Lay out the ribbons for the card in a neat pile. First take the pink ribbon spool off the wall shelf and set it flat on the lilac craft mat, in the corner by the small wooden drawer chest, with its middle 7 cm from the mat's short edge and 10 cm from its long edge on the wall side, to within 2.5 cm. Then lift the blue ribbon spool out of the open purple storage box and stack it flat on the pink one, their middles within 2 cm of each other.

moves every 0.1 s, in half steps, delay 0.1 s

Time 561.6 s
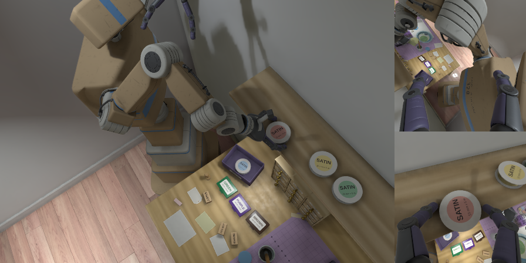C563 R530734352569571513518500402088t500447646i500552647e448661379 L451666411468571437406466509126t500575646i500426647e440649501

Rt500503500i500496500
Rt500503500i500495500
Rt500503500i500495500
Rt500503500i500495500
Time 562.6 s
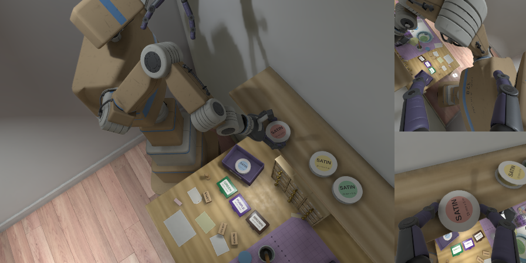C563 R530734352569571513518500402075t500451646i500543647e448661379 L451666411468571437406466509126t500575646i500426647e440649501

R493482498
R487466490i500494500
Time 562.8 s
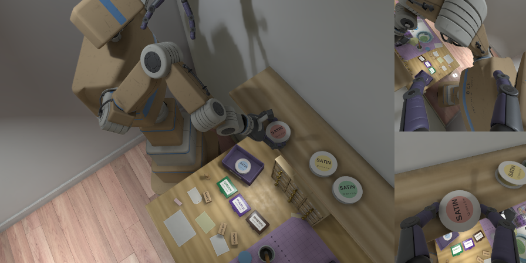C563 R530734352569571513518500402073t500453646i500542647e448661379 L451666411468571437406466509126t500575646i500426647e440649501

R478458469500506500500t500504500i500495500
R470462444500510500500i500495500e485478470
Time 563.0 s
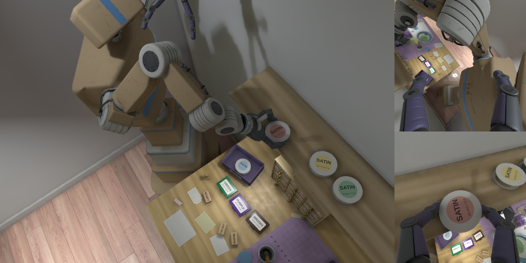C563 R529731351570571513518500402070t500454646i500541646e447659379 L452666411468571437406466509126t500575646i500426647e440649501

R471478420499516498500e492482460 L496498501
R473496407499520498500
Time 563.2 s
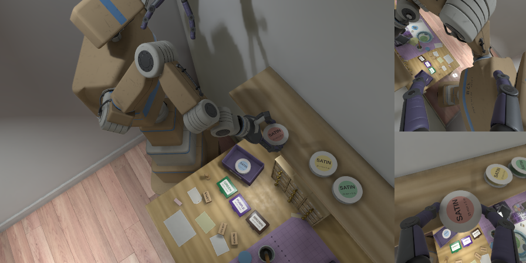C563 R526727345570571510514500401070t500454646i500540646e445656376 L451666411468571437406466509126t500575646i500426647e440649501

R474504402500522497500
R476510402500524497500
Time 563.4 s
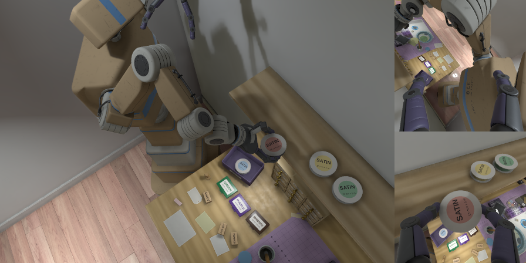C563 R524726335571570505507500400070t500454646i500540646e444655372 L451666411468571437406466509126t500575646i500426647e440649501

R487520405499524498500
R498532409499526498500e525524455
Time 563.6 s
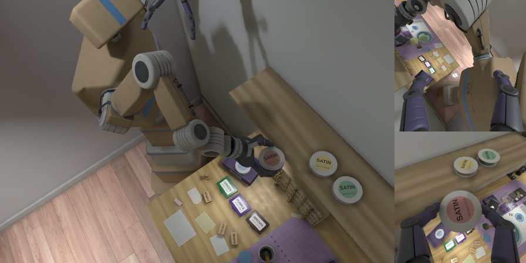C563 R522728324572569499498500400070t500454646i500540646e445656367 L451666410468571437406466509126t500575646i500426647e440649501

R516546420499526498500e533536461
R530560430499526498500e544550468
